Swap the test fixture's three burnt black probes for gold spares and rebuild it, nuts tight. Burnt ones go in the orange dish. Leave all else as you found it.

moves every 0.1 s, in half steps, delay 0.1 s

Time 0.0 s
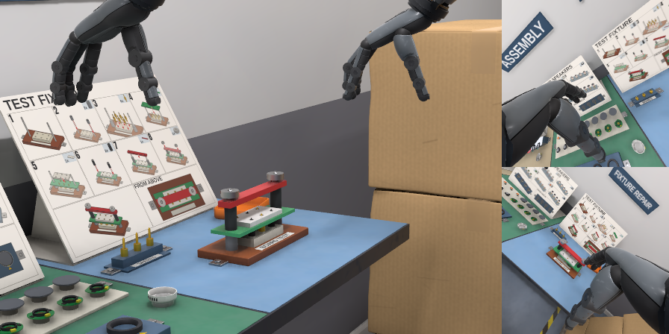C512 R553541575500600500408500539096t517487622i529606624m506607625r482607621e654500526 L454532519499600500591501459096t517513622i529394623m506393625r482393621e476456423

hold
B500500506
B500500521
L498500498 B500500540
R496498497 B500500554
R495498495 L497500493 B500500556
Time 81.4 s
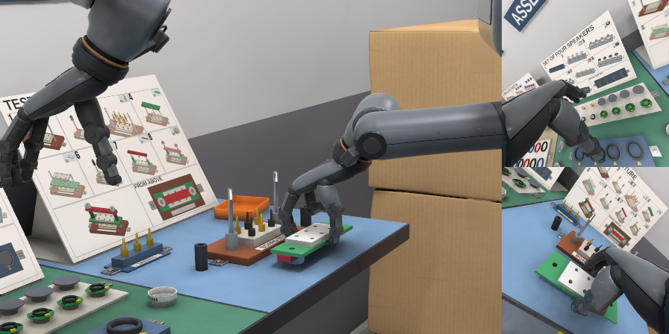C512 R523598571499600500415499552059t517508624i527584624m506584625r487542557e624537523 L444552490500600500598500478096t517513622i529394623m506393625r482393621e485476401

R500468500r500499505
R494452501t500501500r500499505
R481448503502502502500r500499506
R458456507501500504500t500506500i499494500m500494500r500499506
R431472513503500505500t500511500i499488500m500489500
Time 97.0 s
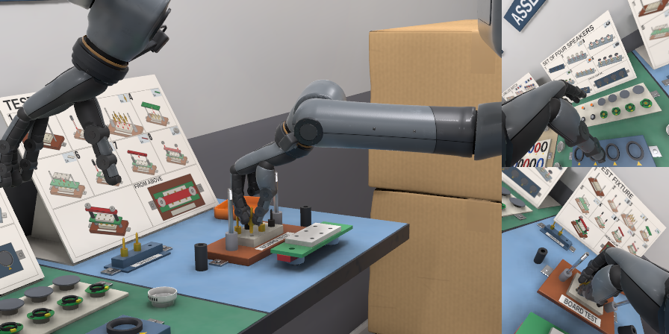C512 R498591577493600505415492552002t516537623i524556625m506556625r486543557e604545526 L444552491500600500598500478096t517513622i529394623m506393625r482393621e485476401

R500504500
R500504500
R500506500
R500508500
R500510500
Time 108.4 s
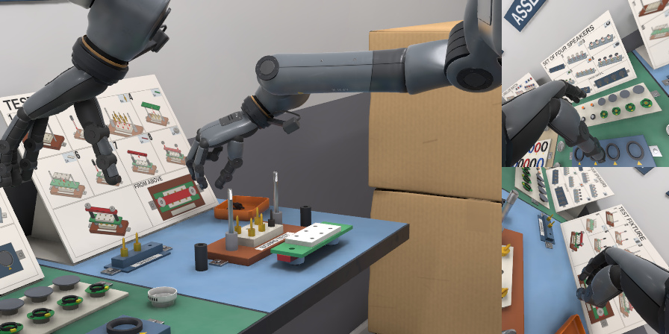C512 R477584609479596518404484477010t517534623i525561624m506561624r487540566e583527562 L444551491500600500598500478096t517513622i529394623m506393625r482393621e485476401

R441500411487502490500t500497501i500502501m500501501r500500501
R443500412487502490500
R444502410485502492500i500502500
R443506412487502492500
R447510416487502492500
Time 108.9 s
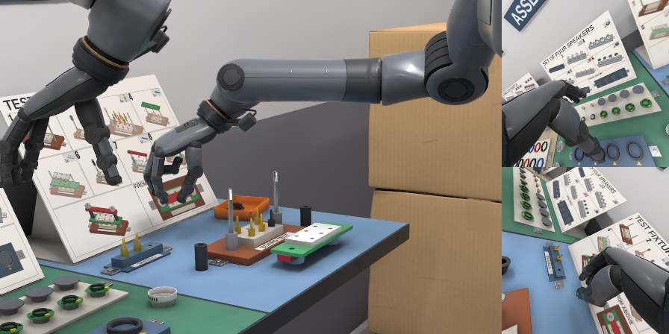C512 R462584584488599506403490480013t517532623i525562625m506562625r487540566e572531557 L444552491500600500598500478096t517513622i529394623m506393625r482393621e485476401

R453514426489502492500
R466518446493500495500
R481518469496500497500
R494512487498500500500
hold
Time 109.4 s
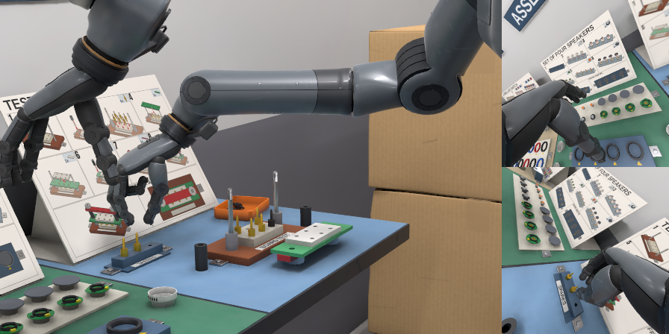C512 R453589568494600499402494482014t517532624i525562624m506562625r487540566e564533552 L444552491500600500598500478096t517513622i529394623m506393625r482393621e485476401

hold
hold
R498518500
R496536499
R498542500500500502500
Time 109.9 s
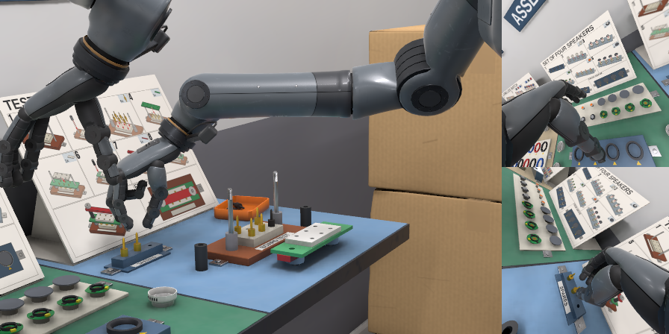C512 R453592568494600499402494482014t517532624i525562624m506562625r487540566e563533551 L444552491500600500598500478096t517513622i529394623m506393625r482393621e485476401

R498538500
R500524500
R502506500500500500500
hold
Rt500503500i500498500m500497500
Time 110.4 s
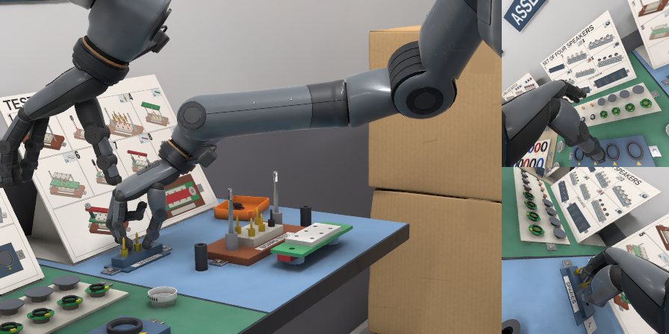C512 R452598568493600499402493482014t517532624i525562624m506562625r487540566e562533550 L444552491500600500598500478096t517513622i529394623m506393625r482393621e485476401

Rt500505500i500496500m500495500
Rm500495500
Rt500505500i500495500m500495500
Rt500501500i500495500
Rt500499500m500500499
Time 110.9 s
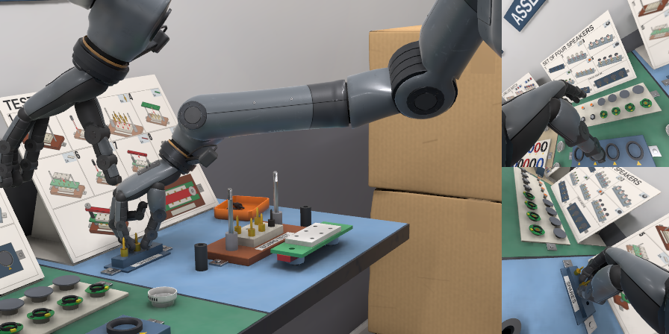C512 R452598568493600499402493482005t517536624i524558625m506557625r487540566e562533550 L444552491500600500598500478096t517513622i529394623m506393625r482393621e485476401

R500500500t500504498i500499499m500498498
Rt501510497i500499499m500497498r500500498
Rr500500497
Rt501508498i500498499
Ri500496499m500496499r500500497
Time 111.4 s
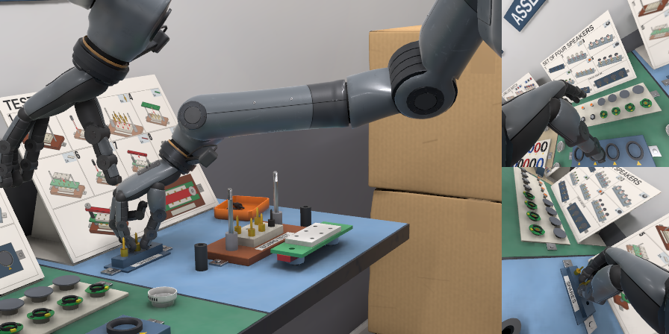C512 R452598568493600499402493482003t517538623i524558625m506557624r487540564e562533550 L444552491500600500598500478096t517513622i529394623m506393625r482393621e485476401

Rr500500497
hold
Rr500500497
hold
R500496500
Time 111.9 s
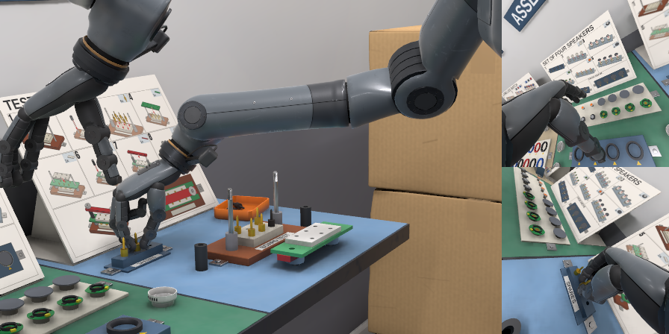C512 R452598568493600499402493482003t517537623i524558625m506556625r487540560e562533550 L444552491500600500598500478096t517513622i529394623m506393625r482393621e485476401

R500482500r500501498
R502466500
R512452504
R523446510t500507498r500501499
R547452520i500496498r500501499
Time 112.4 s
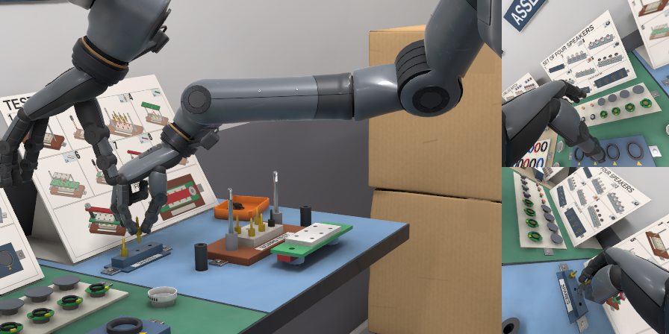C512 R455588569493600499402493482003t517537623i524558625m506556625r487541558e566533553 L444552491500600500598500478096t517513622i529394623m506393625r482393621e485476401

R568462529t500508497i500495498m500496498
R581476535t501510497m500495498r500501499
R585488536
R587496536t501509497
R585500536
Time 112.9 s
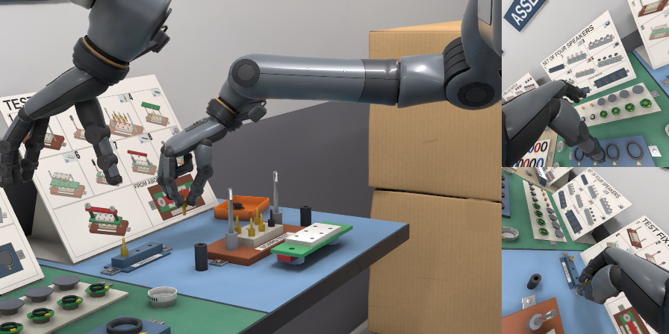C512 R476582579493600499402492482002t517538623i524557624m506556625r486543556e587531558 L444552491500600500598500478096t517513622i529394623m506393625r482393621e485476401

R585506536
R581512535
R568520529
R551526520
R527530510
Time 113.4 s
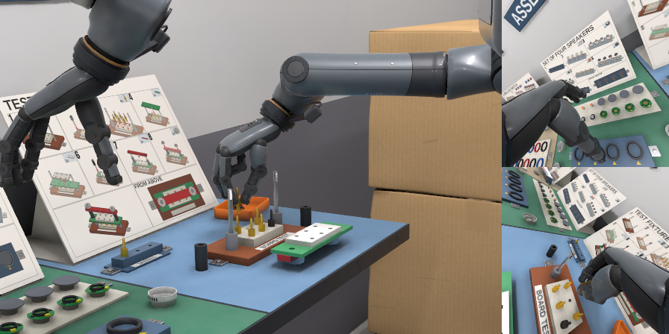C512 R496586587493600499402492482002t517538623i524557624m506556625r486543556e602528558 L444552491500600500598500478096t517513622i529394623m506393625r482393621e485476401

R507528505500500498500
R500518500
hold
hold
hold
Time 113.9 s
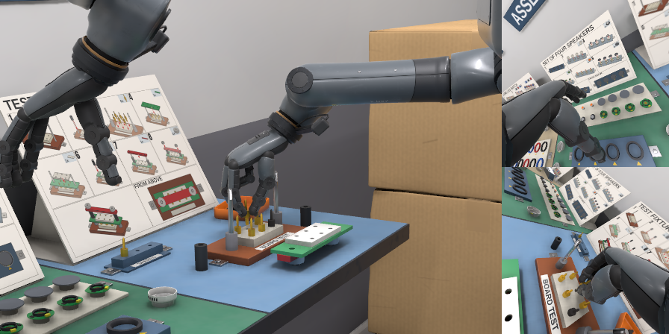C512 R497590588493600499402493482002t517538623i524557624m506556625r486543556e602529558 L444552491500600500598500478096t517513622i529394623m506393625r482393621e485476401

R500502500t500511496i500494498m500495497
R500506500
R500508500m500494497
R500506500
R500506500
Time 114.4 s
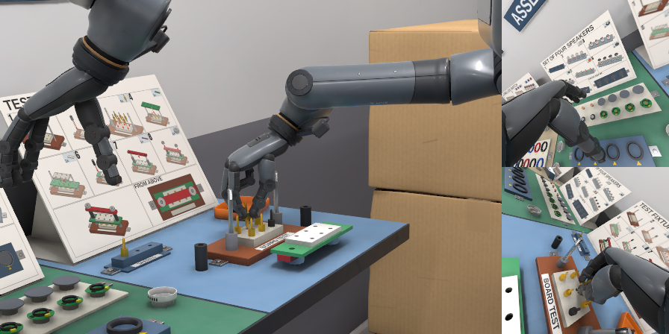C512 R497592588493600499402493482002t517538623i524557624m506556624r486543556e601529557 L444552491500600500598500478096t517513622i529394623m506393625r482393621e485476401

hold
R500506500
R500508500
R500510498
R500512500
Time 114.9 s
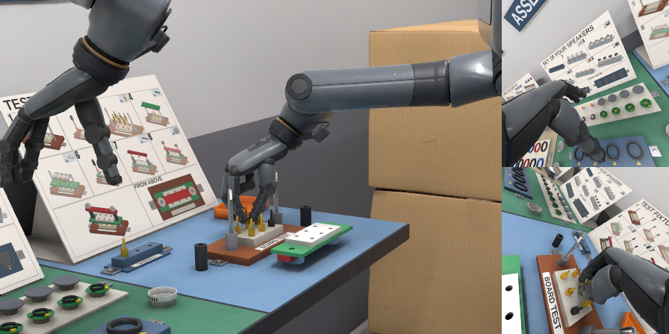C512 R497594588493600499402493482002t517538623i524557624m506556624r486543556e601530557 L444552491500600500598500478096t517513622i529394623m506393625r482393621e485476401

R502512500
hold
R500502500
hold
hold
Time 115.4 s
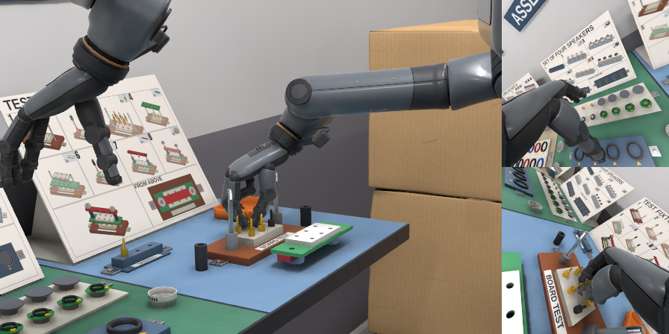C512 R497596588493600499402493482002t517538623i524557624m506556624r486543556e600530557 L444552491500600500598500478096t517513622i529394623m506393625r482393621e485476401

Rt501509497i500495498m500495498
Rt500503499i500498499m500498499
Rt500499500i500501500m500501500
Rt500499500
Rt500498500i500502500m500502500
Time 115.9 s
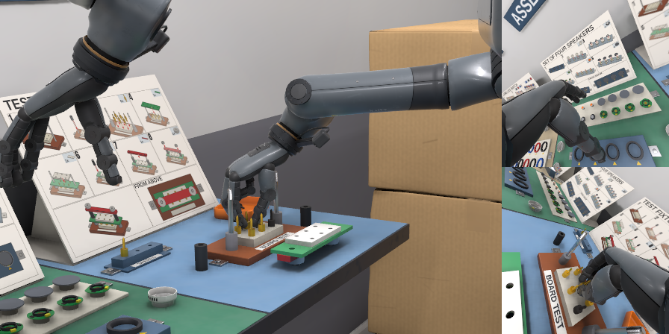C512 R497596588493600499402493482005t517536623i525558624m506557625r486543556e600530557 L444552491500600500598500478096t517513622i529394623m506393625r482393621e485476401

Rt500498500i500503500m500503500
Rt500497500i500503500m500503500
Rt500498500
R500498500t500498500m500502500r500499504
R500492500m500502500r500498506
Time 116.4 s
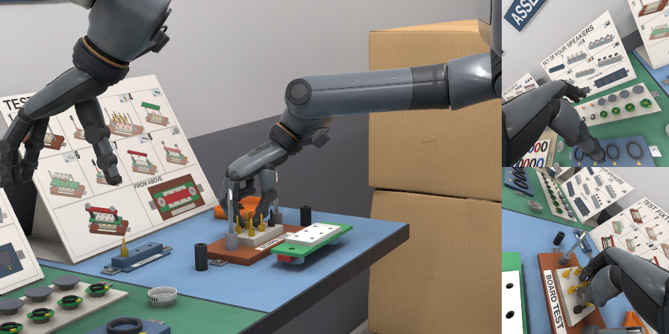C512 R497595588493600499402493482011t517533623i525561624m506560625r486542557e600530557 L444552491500600500598500478096t517513622i529394623m506393625r482393621e485476401

R500482500t500499500r500497507
R502470500r500499506
R502458500i500501500r500500504
R502454498500494500500t500499500r500500503
R508456501500488500500
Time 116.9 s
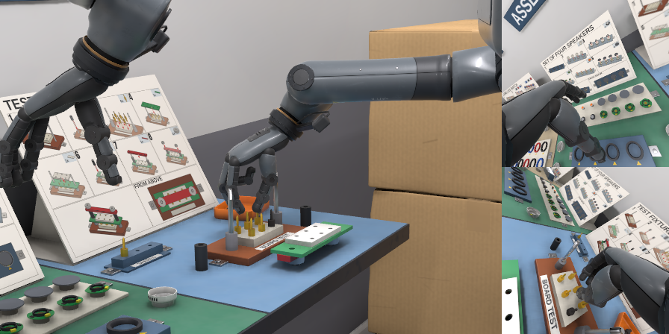C512 R497587588493600499402493480013t517532623i525562624m506562625r487540566e603527559 L444552491500600500598500478096t517513622i529394623m506393625r482393621e485476401

R513468504500478498500r500500501
R517478505500470498500
R519486507500466498500
R521494507500464498500
R523500508500464498500
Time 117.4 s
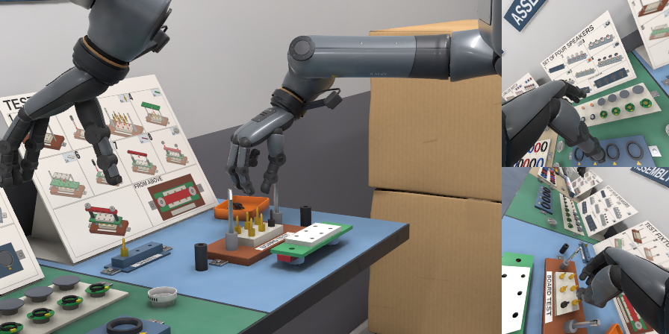C512 R502581589495600498411495454014t517532623i525562624m506562625r487540567e602522564 L444552491500600500598500478096t517513622i529394623m506393625r482393621e485476401

R521504507500464498500
R519508507500468498500
R517512505500472498500
R512518502500480498500
R506522501500488498500
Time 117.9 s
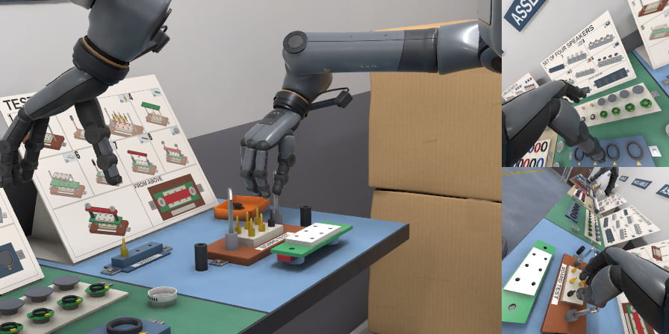C512 R507584591497600498427496431014t517531623i525562624m506562625r487540567e598520567 L444552491500600500598500478096t517513622i529394623m506393625r482393621e485476401

R502514500
hold
hold
R502520500
R502540500
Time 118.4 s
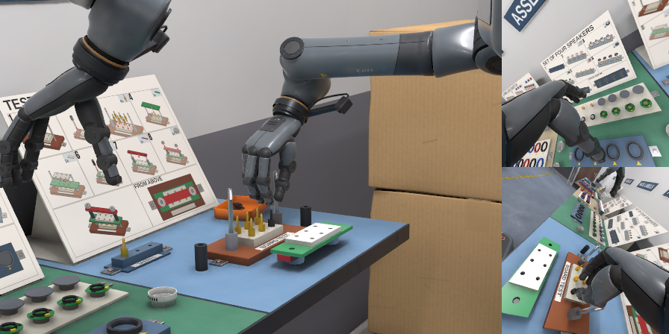C512 R507587591497600498429496430014t517531623i525562624m506562625r487540567e596521566 L444552491500600500598500478096t517513622i529394623m506393625r482393621e485476401

R500546500
R500540500
R502524498
hold
hold
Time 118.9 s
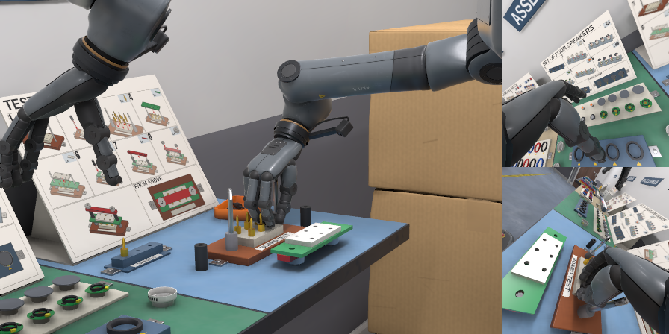C512 R508596591497600497429496430014t517531623i525562624m506562625r487540567e593524565 L444552491500600500598500478096t517513622i529394623m506393625r482393621e485476401

Rt500502500i500498500m500497500
Rt500504500i500496500m500495500
Rm500495500
Rt500504500i500496500m500495500
Rt500503500i500496500m500497500
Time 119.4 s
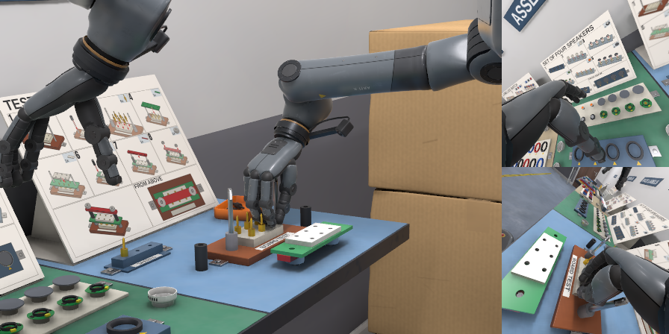C512 R508596591497600498429496430007t517535623i525559624m506558625r487540567e593524565 L444552491500600500598500478096t517513622i529394623m506393625r482393621e485476401

Rt500499500i500496500m500500499
R500500500t500498500i500495500
Ri500495500m500500499
Rt500504499i500500499m500498500
Rt501509498i500498498m500496499r500500498
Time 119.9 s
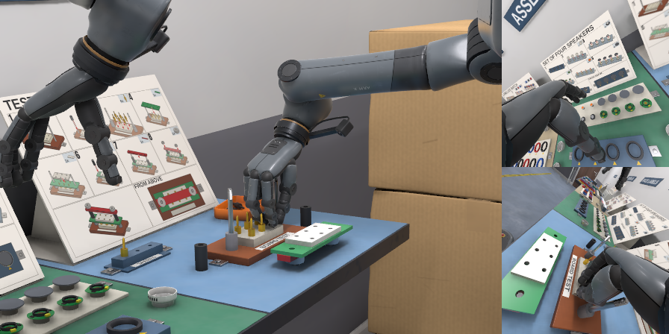C512 R508596591497600498429496430006t517533623i524554625m506557624r487540567e593524565 L444552491500600500598500478096t517513622i529394623m506393625r482393621e485476401

Rt501506499i500500499r500500497
Rt501505499i500498499
Rt500505498i500497499m500496498r500500497
Rt500506498r500500497
hold
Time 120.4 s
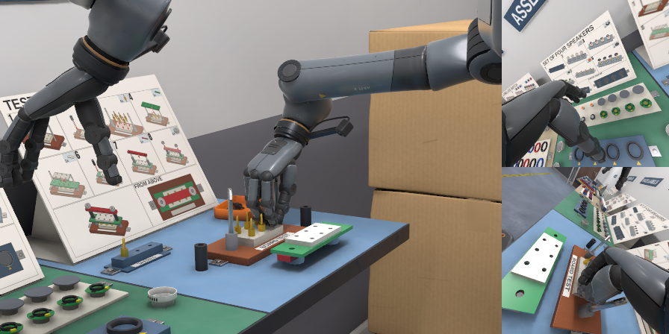C512 R508596591497600498429496430003t517536623i524555624m506557624r487540562e593524565 L444552491500600500598500478096t517513622i529394623m506393625r482393621e485476401

Rr500500497
hold
R500496500
R500482500m500496498r500501498
R500464500
R500446500
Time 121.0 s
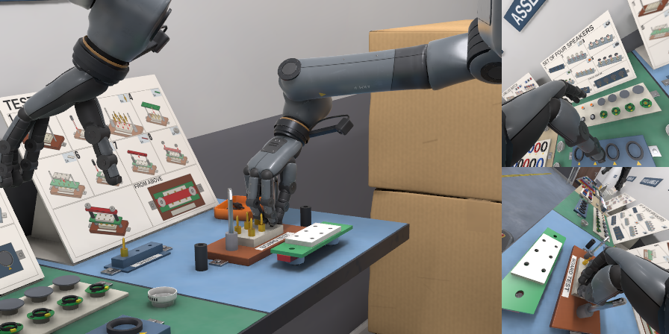C512 R508593591497600498429496430003t517536623i524555624m506556624r487541559e595522565 L444552491500600500598500478096t517513622i529394623m506393625r482393621e485476401

R502434500r500501499
R499420506502502502500
R495414515503506505500m500495498r500501499
R486428536505512509500m500496498
R479452555508520513500t500507498m500495498
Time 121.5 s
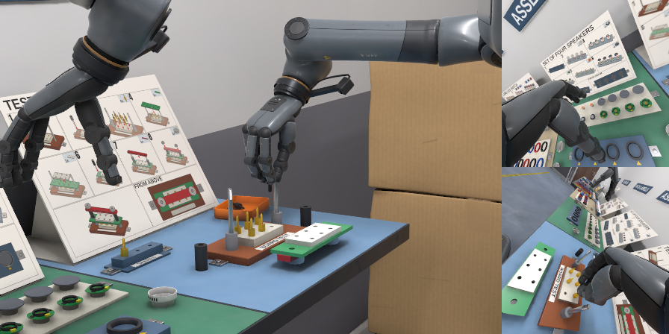C512 R507573594495600500427496432003t517536623i524555624m506556624r487542557e600517569 L444552491500600500598500478096t517513622i529394623m506393625r482393621e485476401

R475474569510524516500t500506498m500496498
R474492573511526518500
R474502575513526518500m500495498
R474504575513526518500t500507498
R472512574513526518500t500508498i500497499m500494498
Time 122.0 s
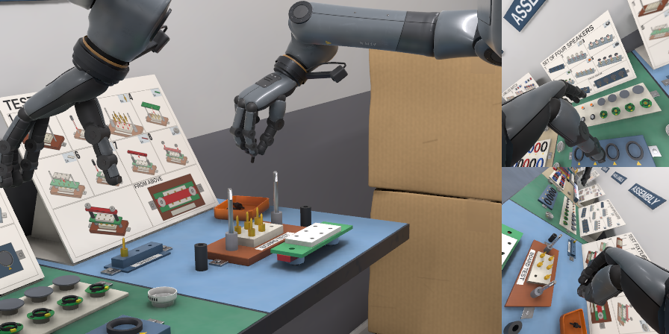C512 R499568614481597512414489450003t517536623i524555624m506556624r486542557e596518568 L444552491500600500598500478096t517513622i529394623m506393625r482393621e485476401

R472524574515526519500t500509498i500496499
R473546569513526518500r500500499
R476566559512522516500m500494497
R483582544509516509500
R490588527507510507500
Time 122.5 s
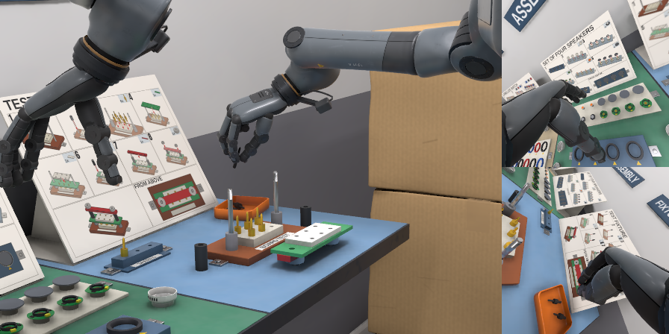C512 R491579633470591528407479469002t517536623i524554624m506556625r486542556e584524565 L444552491500600500598500478096t517513622i529394623m506393625r482393621e485476401

R496578512
R500564502502502500500
R500548498
R500536498t500507497i500498499
R500520498t500506498i500499499m500495497
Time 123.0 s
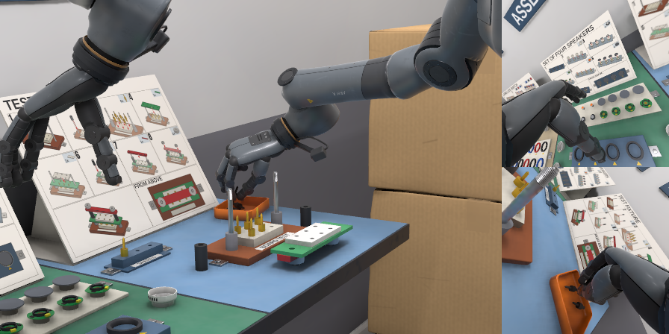C512 R491597635469590530407478471002t517536623i524554624m506556624r486542556e573525563 L444552491500600500598500478096t517513622i529394623m506393625r482393621e485476401

hold
hold
Rm500495498r500500501
hold
hold
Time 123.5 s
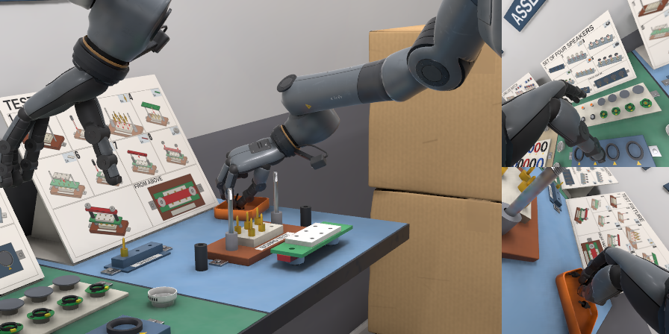C512 R491599635469590531407478471003t517536623i524555624m506556624r486542557e572525563 L444552491500600500598500478096t517513622i529394623m506393625r482393621e485476401

hold
hold
hold
Rt500504499i500499500m500496498
Rt500501500m500499500
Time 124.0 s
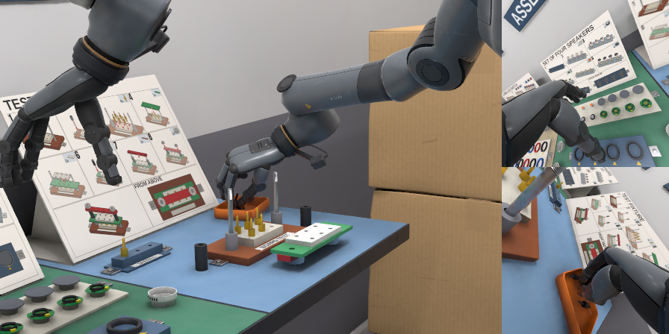C512 R491599635469590531407478471003t517536623i524555624m506556624r486542557e573525563 L444552491500600500598500478096t517513622i529394623m506393625r482393621e485476401

Rt500499500i500501500m500501500
Rt500499500
Rt500498500i500503500m500502500
Rt500498500i500503500m500503500
Rt500496500i500504500m500504500
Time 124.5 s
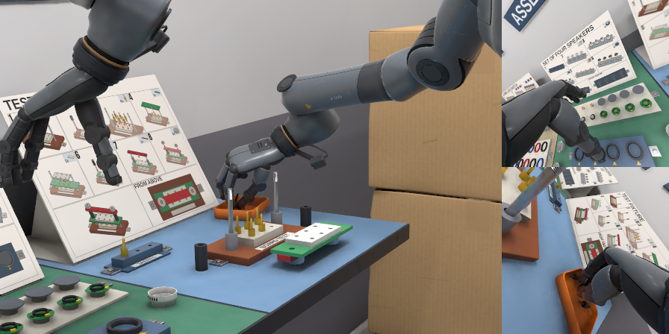C512 R491599635469590531407478471007t517534623i524557624m506558625r486542557e573525563 L444552491500600500598500478096t517513622i529394623m506393625r482393621e485476401

Rt500498500i500504500m500504500r500499502
Ri500504501r500499505
Rt500499500r500499505
R500498498t500498500i500504501m500502500r500499506
R507486493t500497500i500504500m500503500r500499505
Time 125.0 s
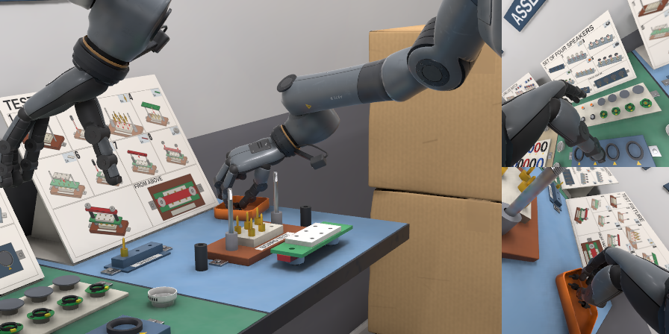C512 R490599635469590531407478471015t516531623i525562625m506563625r487541562e573525563 L444552491500600500598500478096t517513622i529394623m506393625r482393621e485476401

R514474488
R512460486
R505450481r500500501
R484454463496500497500e542498503
R463464441493498493500t500503500i500497500m500497500e524498502
